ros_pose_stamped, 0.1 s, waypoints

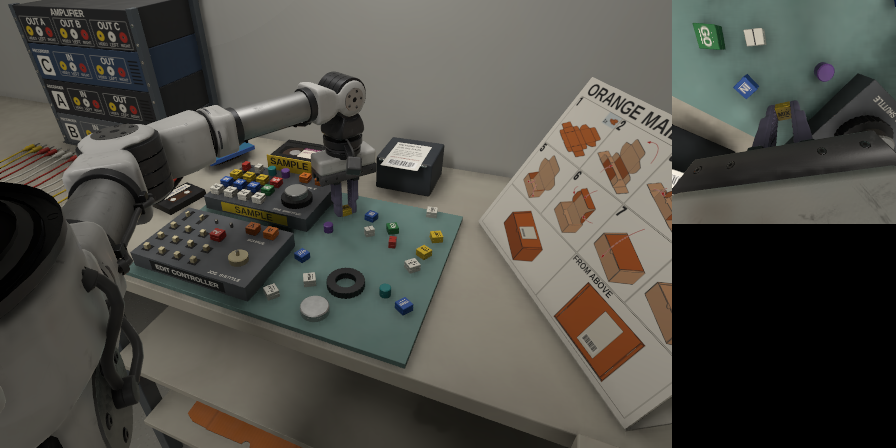R 846 165 4, 0 0 -100, -83 55 0, 19. Base. Camera 227 -218 470, 69 45 -57, 52 -85 -4
pose: {position: {x: 0.8461, y: 0.1646, z: 0.0039}, orientation: {x: 0.473, y: -0.881, z: 0.002, w: 0.000}}
gripper: {position: 0.0186}
base: {forward: 0.0000, left: 0.0000, turn_left: 0.000}

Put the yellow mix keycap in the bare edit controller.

pose: {position: {x: 0.8403, y: 0.1689, z: 0.0326}, orientation: {x: 0.469, y: -0.883, z: 0.001, w: 0.000}}
gripper: {position: 0.0000}
base: {forward: -0.0005, left: -0.0002, turn_left: 0.000}
